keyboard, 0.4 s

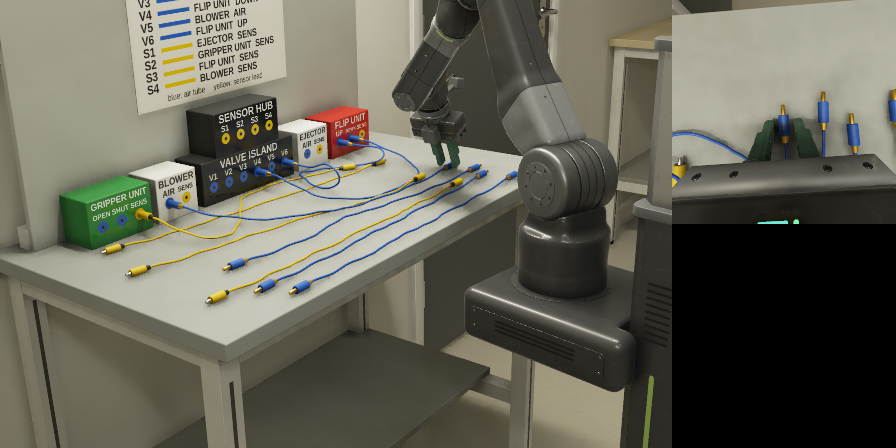R 223 567 1920, 25 91 32, 79 0 -61, 26. Base. Camera 589, -1 35 94, 100 4 0

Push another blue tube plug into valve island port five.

> f5
